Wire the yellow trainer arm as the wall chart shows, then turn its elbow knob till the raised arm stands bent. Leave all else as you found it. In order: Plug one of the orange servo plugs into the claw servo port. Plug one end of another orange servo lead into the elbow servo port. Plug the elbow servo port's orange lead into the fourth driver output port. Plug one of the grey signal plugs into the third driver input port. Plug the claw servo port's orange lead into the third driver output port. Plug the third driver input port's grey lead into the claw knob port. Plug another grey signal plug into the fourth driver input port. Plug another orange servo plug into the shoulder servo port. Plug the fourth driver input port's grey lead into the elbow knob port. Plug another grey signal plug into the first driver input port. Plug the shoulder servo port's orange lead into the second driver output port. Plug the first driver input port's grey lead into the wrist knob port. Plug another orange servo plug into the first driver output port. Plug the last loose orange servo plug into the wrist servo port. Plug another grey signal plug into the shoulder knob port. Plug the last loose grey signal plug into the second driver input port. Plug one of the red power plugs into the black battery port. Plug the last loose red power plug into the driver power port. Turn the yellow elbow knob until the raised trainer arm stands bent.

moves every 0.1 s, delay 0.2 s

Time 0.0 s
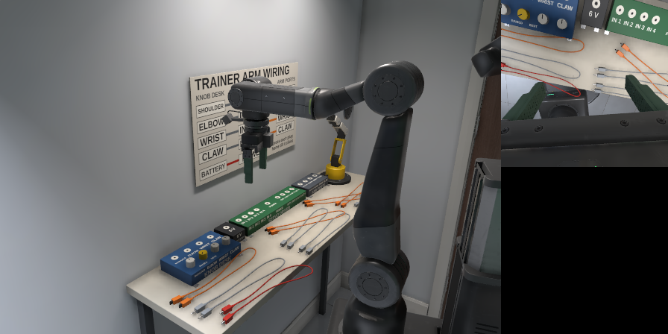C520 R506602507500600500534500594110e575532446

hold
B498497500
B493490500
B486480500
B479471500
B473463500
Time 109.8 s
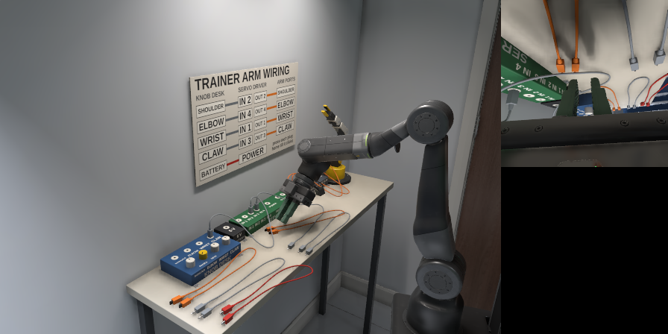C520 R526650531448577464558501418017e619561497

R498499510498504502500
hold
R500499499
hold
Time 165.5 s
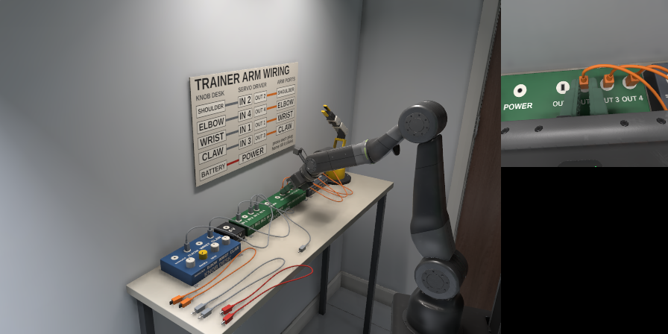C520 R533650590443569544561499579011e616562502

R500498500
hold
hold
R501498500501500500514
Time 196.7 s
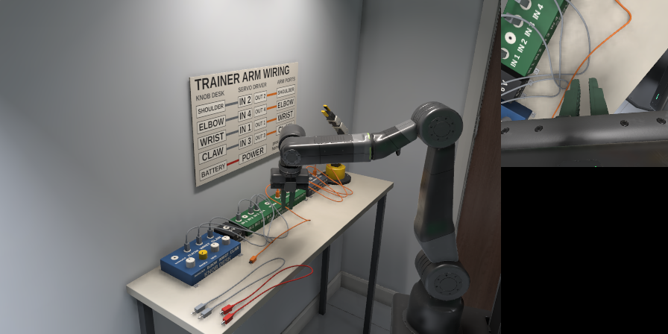C520 R530636525498598519600502501012e618561487

R477512467489516496500
R478514470490515495500
R479518474490515496500
R481523480490515496500
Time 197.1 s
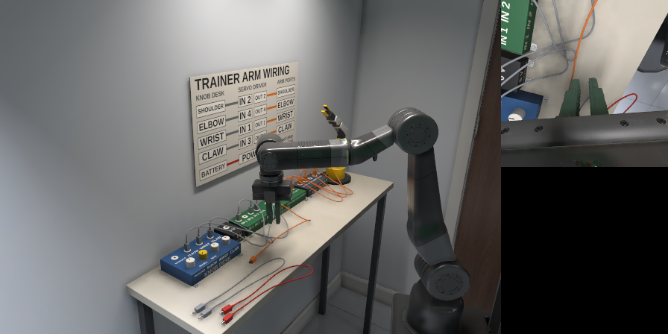C520 R519642509508600501596492475012e604564487

R483525486490514496500
R488521491492510498500
R493513495495507499500
R498506498
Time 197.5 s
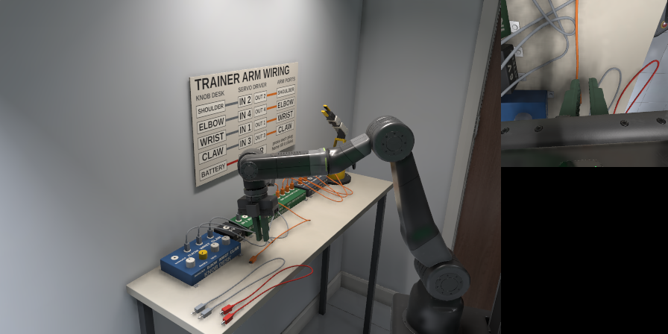C520 R510652501514598485588481457012e590569488

hold
R501499500
hold
R500500500
R500503500
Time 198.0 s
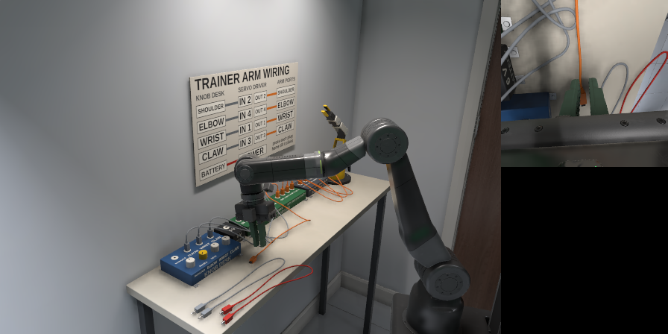C520 R509655500514597481586479454012e587571489

R501507500500501500500
R501511500
R500513500500501500500
R500511500
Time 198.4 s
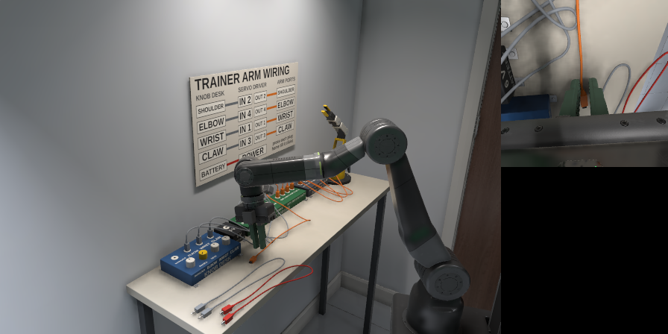C520 R509657500513597481586479453012e587571489

R501507500
R501503500
R501501500
R501501500500500500494
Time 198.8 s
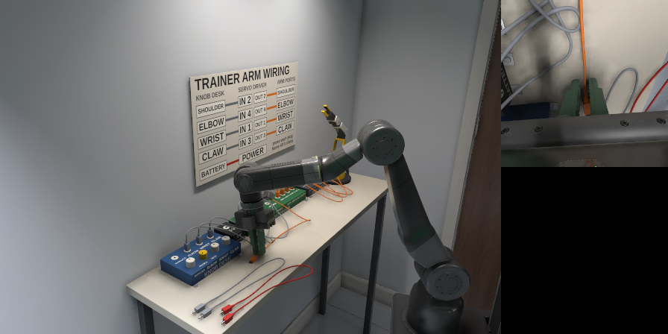C520 R509661500513597481585479452012e585572489

hold
hold
hold
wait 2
R501499500500499505500
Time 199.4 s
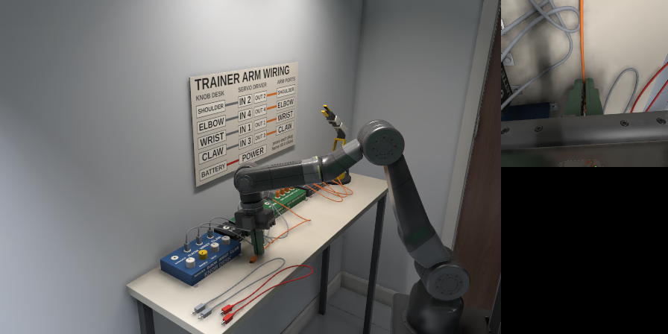C520 R509661500513597481585479452003e585572489

R501498501500498511500
R500497502501496515500
R499496503501496518500
R499496503500495519500
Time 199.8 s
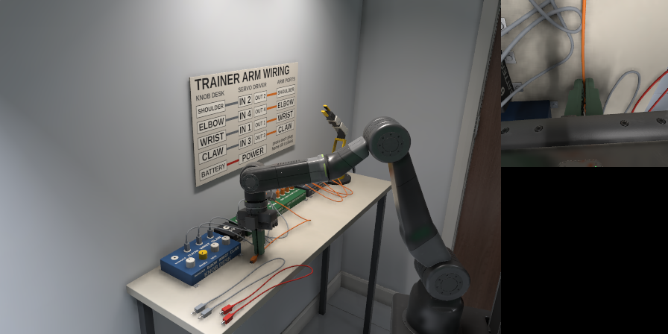C520 R508661500503598481588488454003e589570489

R500495503500495519500
R499496502501495519500
R499496502500494518500
R499496502500493518500
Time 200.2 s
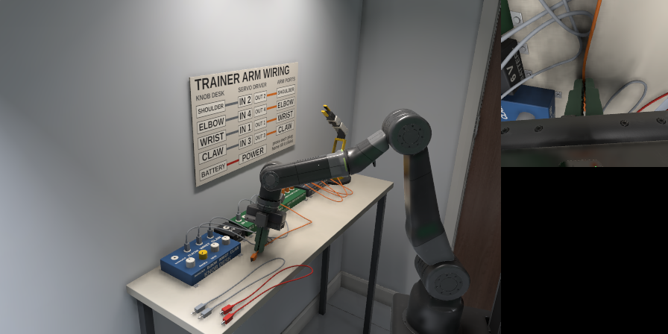C520 R508660502481596481591510460003e601565489

R499496502500493518500
R499496501500494518500
R499497502500494519500
R499497501502496519500
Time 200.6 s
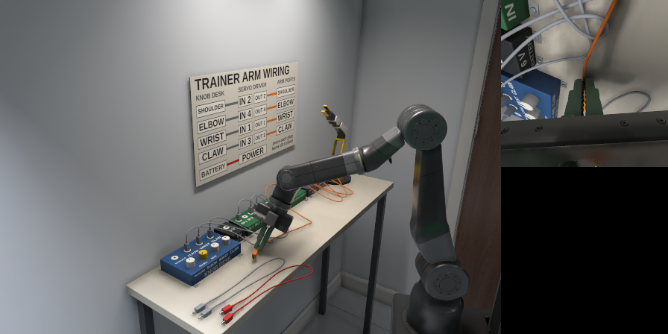C520 R507658502455586478587538470003e610562489

R500496500504498518500
R501497499505499518500
R501497500506500518500
R501498500506500518500
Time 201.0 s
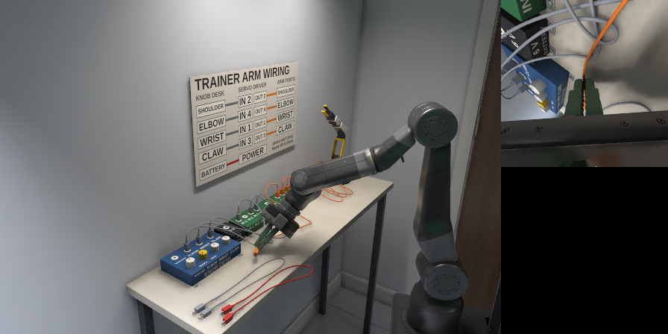C520 R506657503436573477577560476003e616561489

R501499500505500518500
R500499500505500516500
R500498500504500512500
R500498500502499507500
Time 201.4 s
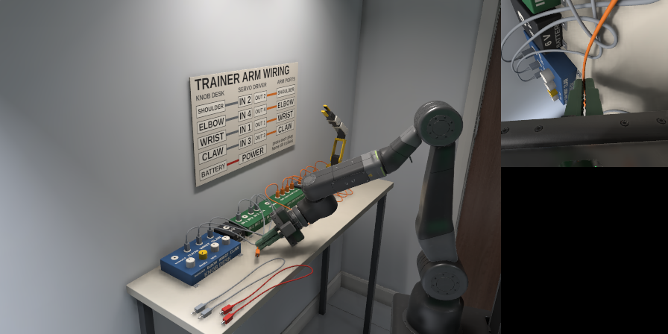C520 R507657503417553484555582482003e620560489

hold
hold
hold
hold
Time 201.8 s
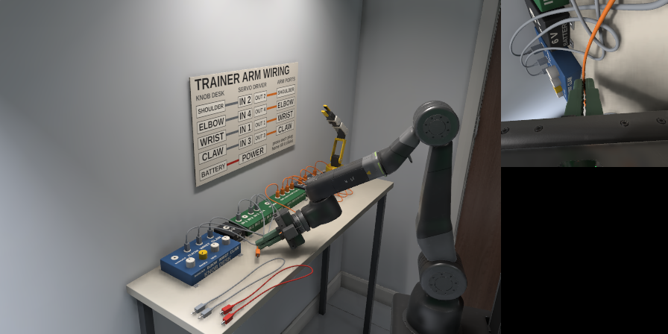C520 R507656503412546485548587485003e619560491

R501502499500501497500
R501503500499503494500
R500503500499505491500
R500503501499506488500
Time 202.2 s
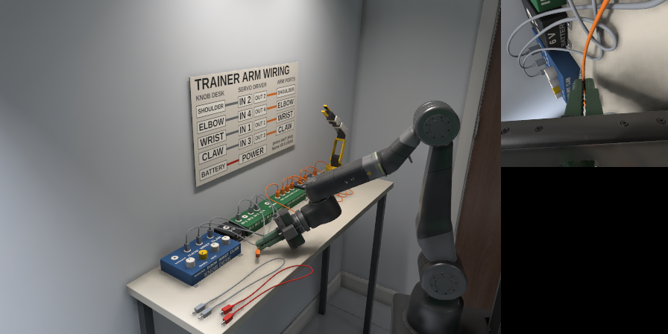C520 R507657503413547485549586485003e619560491

R500503501499507488500
R499503502499507488500
R499503501499506490500
R500502500499505492506
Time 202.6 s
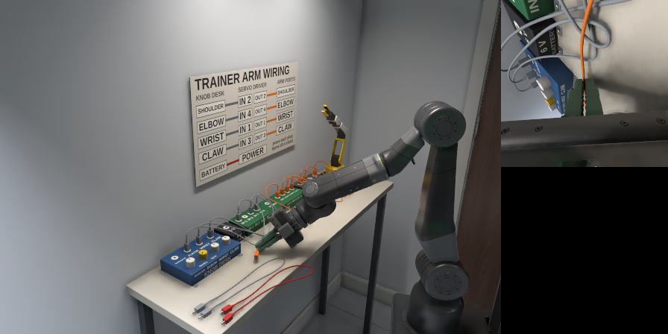C520 R507659503421561491561576479003e620560487

hold
R501500501500501499500
R501501501
hold
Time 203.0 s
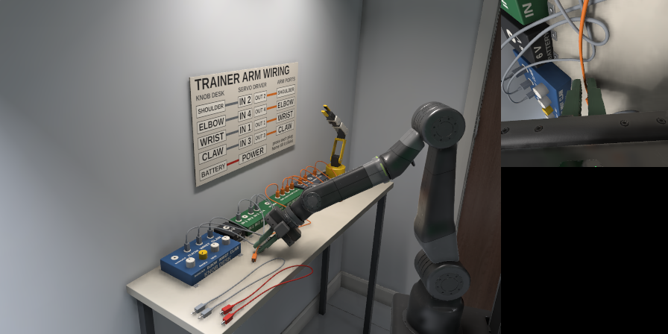C520 R506659503428569495568569474008e619560486

hold
hold
R504499500499500499500
R506497500498499498500
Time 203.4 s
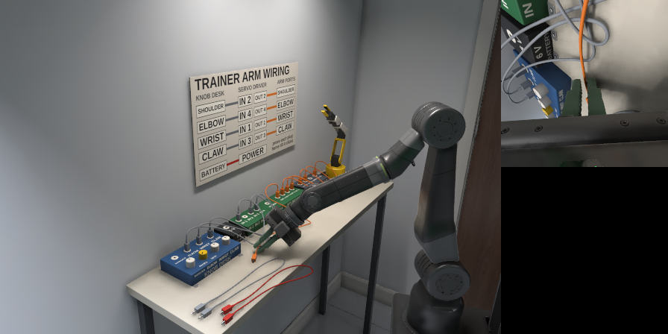C520 R506659503428569495568569474008e619560486

R506495500495498495500
R503494499491496492500
R500495497488494490500
R499496497487493489500
